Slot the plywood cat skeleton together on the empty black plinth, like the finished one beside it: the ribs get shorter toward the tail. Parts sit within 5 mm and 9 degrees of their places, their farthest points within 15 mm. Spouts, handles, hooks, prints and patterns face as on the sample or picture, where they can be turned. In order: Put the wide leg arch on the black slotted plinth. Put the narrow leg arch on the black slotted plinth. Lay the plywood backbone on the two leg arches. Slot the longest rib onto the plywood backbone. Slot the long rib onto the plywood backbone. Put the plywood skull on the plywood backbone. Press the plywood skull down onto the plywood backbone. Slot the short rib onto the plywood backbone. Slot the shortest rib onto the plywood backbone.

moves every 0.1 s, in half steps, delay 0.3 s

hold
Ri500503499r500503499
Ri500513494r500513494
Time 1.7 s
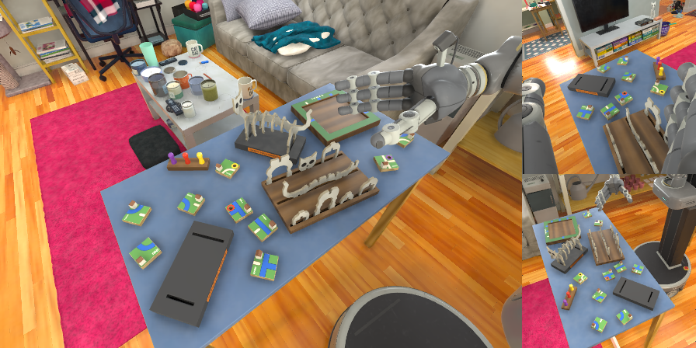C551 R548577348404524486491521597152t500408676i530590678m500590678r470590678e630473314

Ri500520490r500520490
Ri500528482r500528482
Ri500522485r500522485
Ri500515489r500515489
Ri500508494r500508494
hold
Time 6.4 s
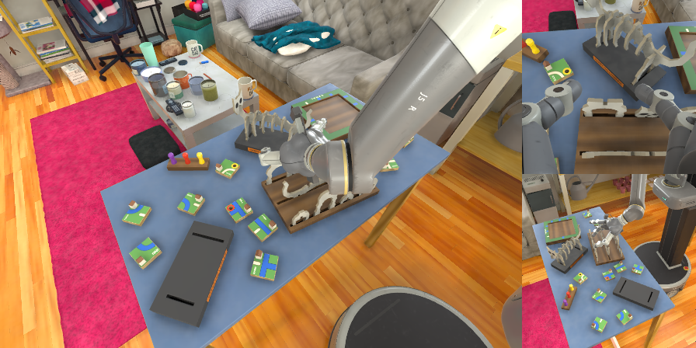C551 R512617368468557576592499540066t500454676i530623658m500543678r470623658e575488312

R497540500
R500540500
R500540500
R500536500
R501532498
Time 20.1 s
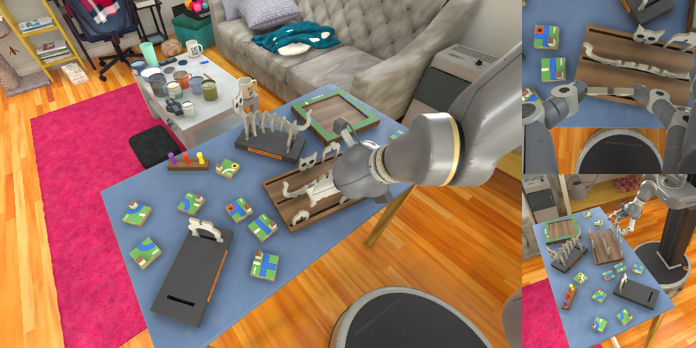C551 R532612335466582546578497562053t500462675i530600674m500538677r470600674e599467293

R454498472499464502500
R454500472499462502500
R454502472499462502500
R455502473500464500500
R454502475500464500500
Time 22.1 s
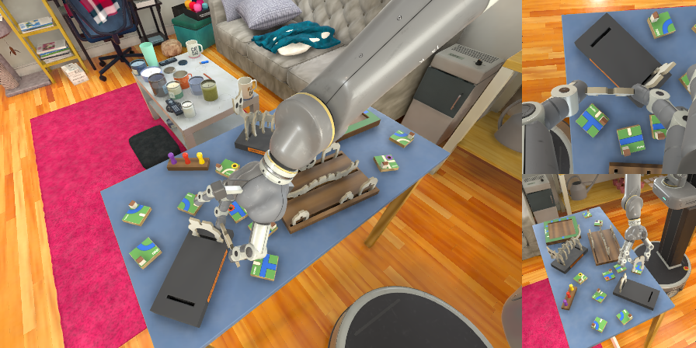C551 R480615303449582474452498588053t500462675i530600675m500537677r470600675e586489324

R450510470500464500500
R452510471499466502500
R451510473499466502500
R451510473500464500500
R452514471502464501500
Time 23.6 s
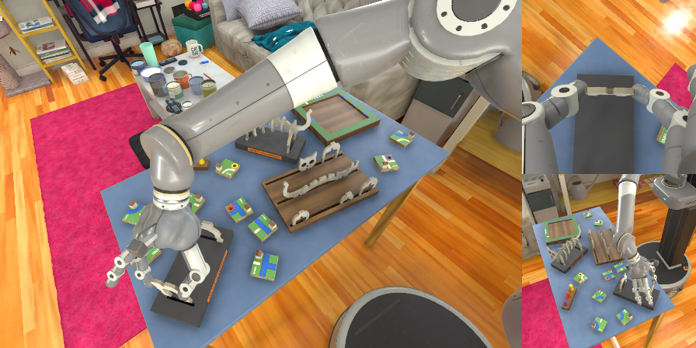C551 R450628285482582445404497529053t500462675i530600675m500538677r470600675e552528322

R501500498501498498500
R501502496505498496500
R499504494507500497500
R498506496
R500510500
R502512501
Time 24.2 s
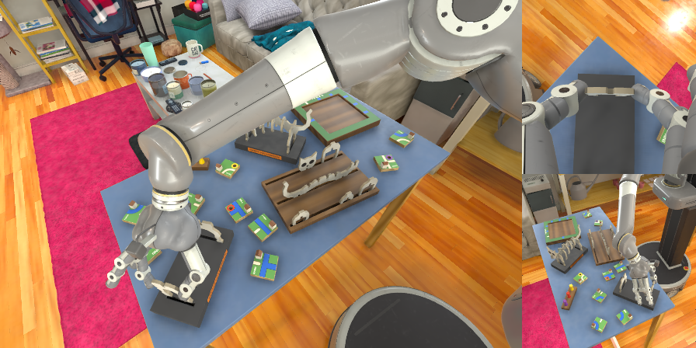C551 R451628285483583447404498528053t500462675i530600675m500538677r470600675e551527320

R500510500
R500510500
R502514501
R500500500
hold
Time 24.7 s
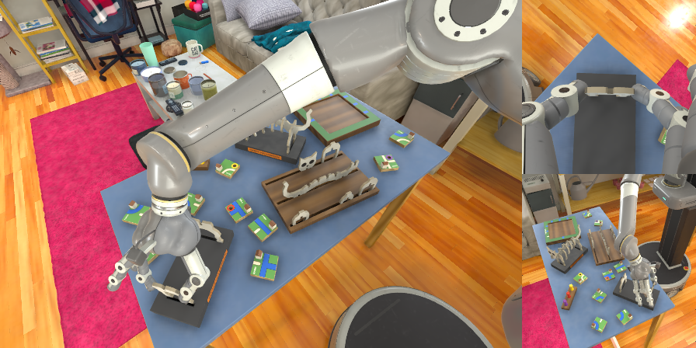C551 R450630284483584448404498528052t500462675i530600675m500537677r470600675e551528320

hold
hold
hold
hold
R502502501
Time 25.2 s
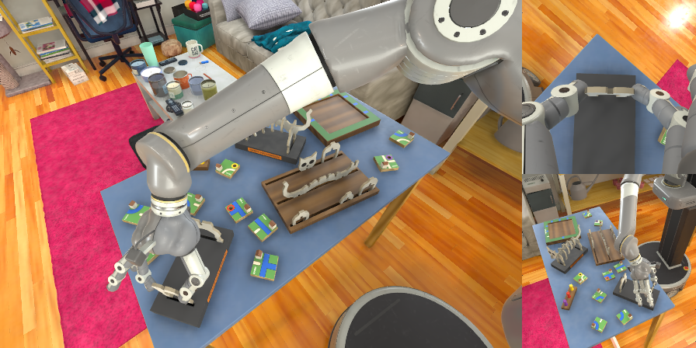C551 R450630284483584448404498528053t500462675i530600675m500537677r470600675e551528320

R502504501
R502508501
R500512500
R502516501
R502520501
R502524501
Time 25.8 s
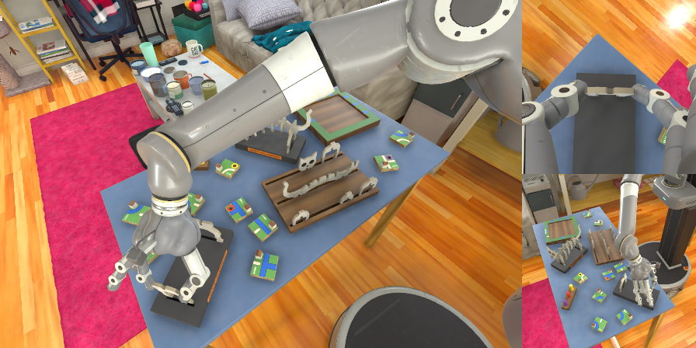C551 R450630284483584448404498528052t500462675i530600675m500537677r470600675e551528320

R502528501
R499502502
hold
hold
hold
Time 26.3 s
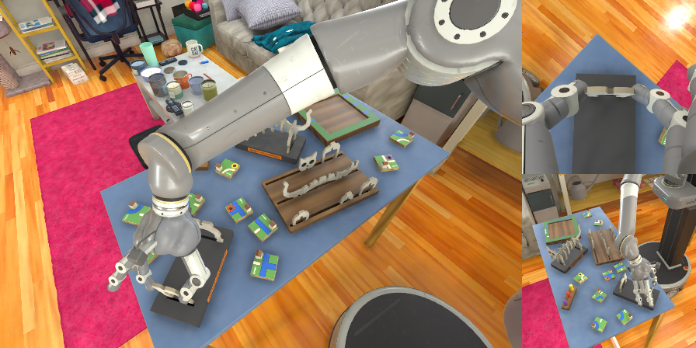C551 R450630284482583448404498528052t500462675i530600675m500537677r470600675e551528320

hold
hold
R503500500
R503498500
R500496500497500500500
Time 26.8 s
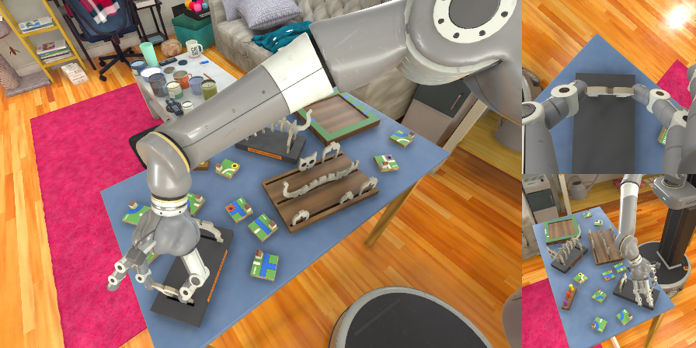C551 R450630284483584448404498528052t500462675i530600675m500537677r470600675e551528320

R500494500493500503500
hold
hold
hold
hold
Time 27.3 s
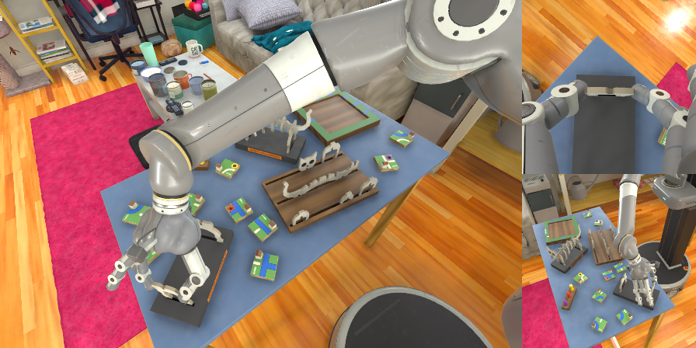C551 R450629285482582446404497528052t500462675i530600675m500537677r470600675e552529322

hold
R503500500
R504500498497500500500
R502502497
R501508498
R500512500
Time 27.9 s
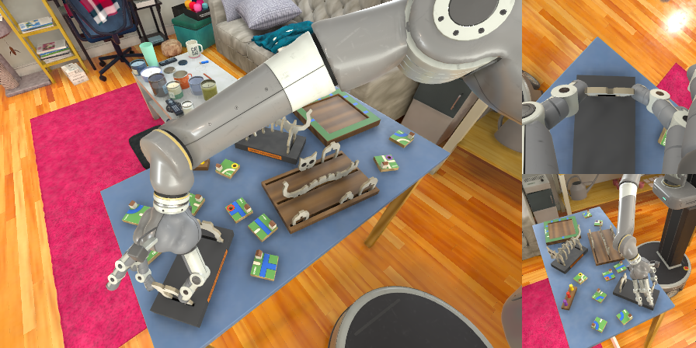C551 R451629284482582445404498528052t500462675i530600675m500537677r470600675e552529322

R502512501
R502514501
R500500500
hold
hold
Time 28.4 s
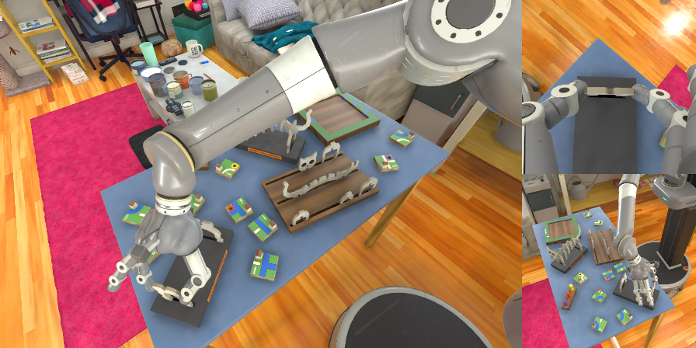C551 R451630284481581444404497528052t500462675i530600675m500537677r470600675e552530322

hold
hold
hold
hold
R502498501
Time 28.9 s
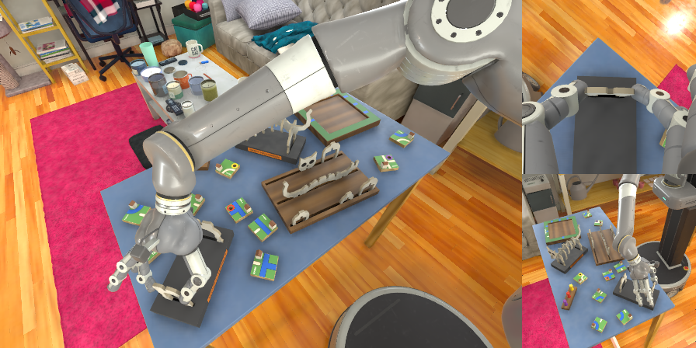C551 R451630284482581445404498528052t500462675i530600675m500537677r470600675e552529322

R503496502502500501500
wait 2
R500504500
R500508500
R500510500
R500510500
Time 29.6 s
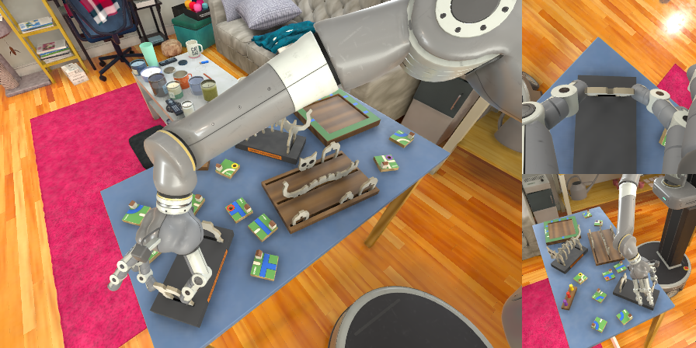C551 R451629284481582445404497528052t500462675i530600675m500537677r470600675e552528322

R500512500
R500512500
R500512500
R500512500
R500512500
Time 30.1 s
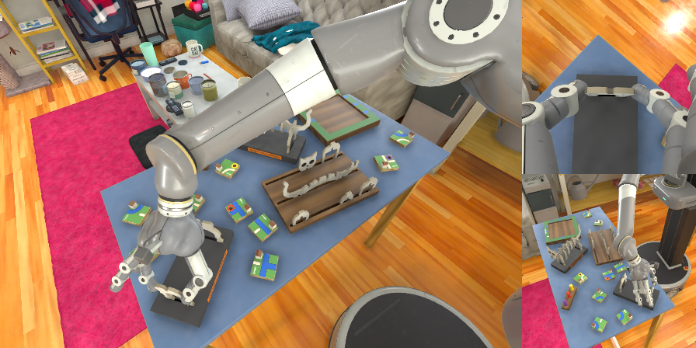C551 R451632284481581445404497528052t500462675i530600675m500537677r470600675e552530323

R501510498
R501510498
R501510498
R501514498
R500500500
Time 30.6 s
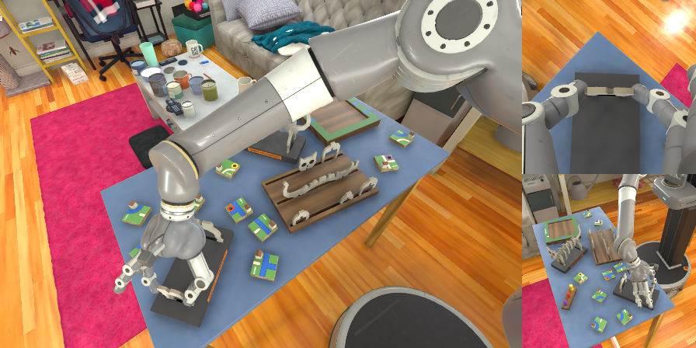C551 R451635284481581445404497528052t500462675i530600675m500537677r470600675e551532323

hold
hold
hold
R500502500
hold
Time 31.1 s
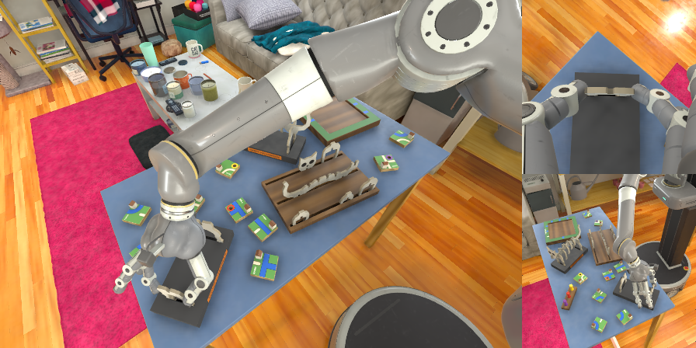C551 R451635284481581445404497528052t500462675i530600675m500537677r470600675e551532322

Rt500528492m500458485
Rt500513497m500479495
R502502501t500499500m500499500
Rt500498500m500501500
Rt500497500m500502500
R501502498t500497500m500502500
hold
Rm500501500
R500498500
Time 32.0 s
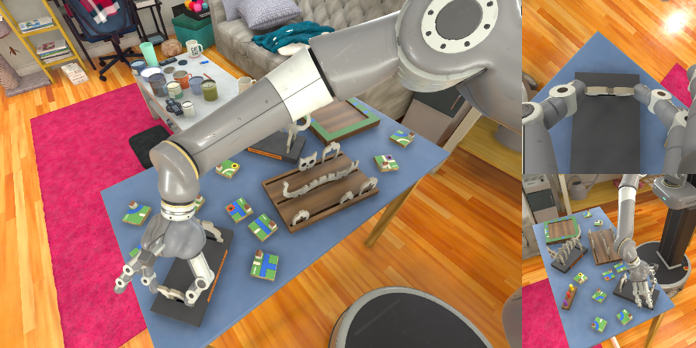C551 R451635284481582445404497528058t500459675i530600675m500540677r470600675e551532323

R500488500t500496500i500511493m500503500r500511493
R500470500t500500501i500520487m500500501r500520487
R500454500t500509501i500524483m500491501r500524483
R500448500500498500500t500511500m500488500
R505452506500490500500t500512500m500488500
